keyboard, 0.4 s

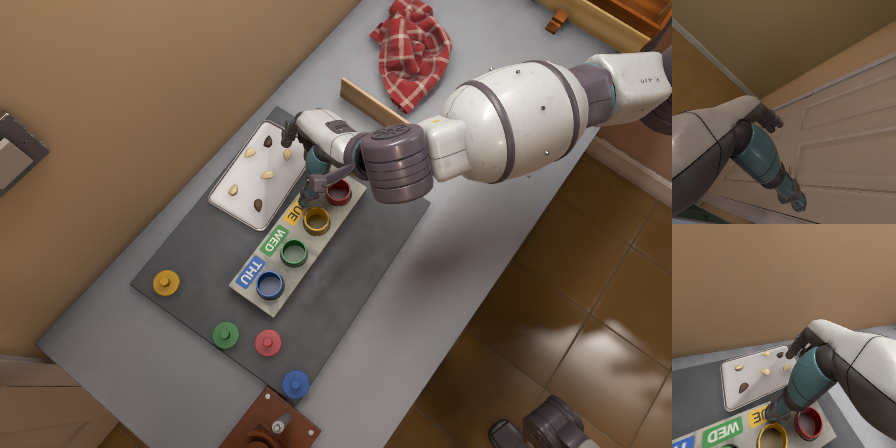R -34 779 350, -37 92 -11, -30 0 95, 62, tips 22 2 155, 22 114 155, 9 55 93. L -266 431 -286, -85 18 49, 38 -43 82, 119, tips 21 14 152, 30 -130 154, 6 -130 154. Base. Camera 870, 4 95 31, 100 -4 0

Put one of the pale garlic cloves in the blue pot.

R> a26 f27 w7 i3 e2 l8 x16 thumb 0 10 -1 index 2 -13 -13
